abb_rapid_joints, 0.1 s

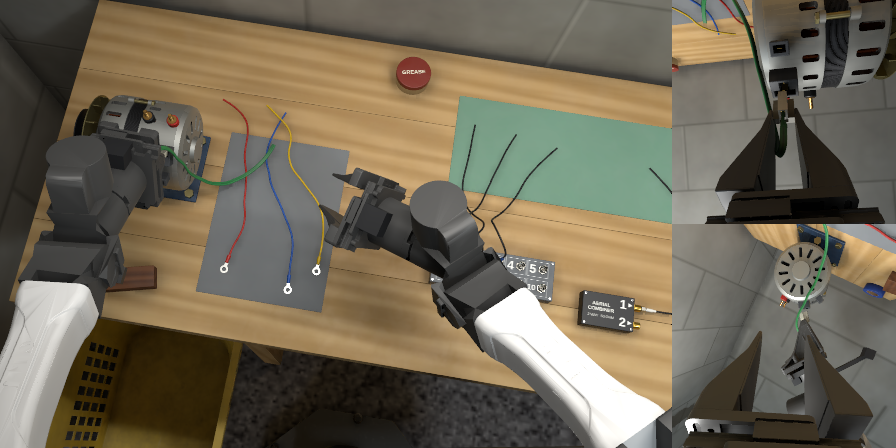R joints 32 12 114 -17 66 -30, 477 16 192, 52 80 -30, -84 41 -36, 40. L joints 4 5 112 6 83 -4, 528 253 180, 83 -17 -53, 20 98 0, 19. Camera 197 23 1033, 28 -1 -96, -1 -100 1
T_ROB_R: MoveAbsJ [31.8,11.7,113.8,-16.6,65.9,-30.5], vmax, fine, tool0;
T_ROB_R: g_MoveTo 40.0;
T_ROB_L: MoveAbsJ [3.7,4.7,111.9,5.6,83.3,-4.3], vmax, fine, tool0;
T_ROB_L: g_MoveTo 18.8;

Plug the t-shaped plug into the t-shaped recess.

T_ROB_L: MoveAbsJ [3.7,5.1,111.9,5.5,83.3,-4.3], vmax, fine, tool0;
T_ROB_L: g_MoveTo 8.8;
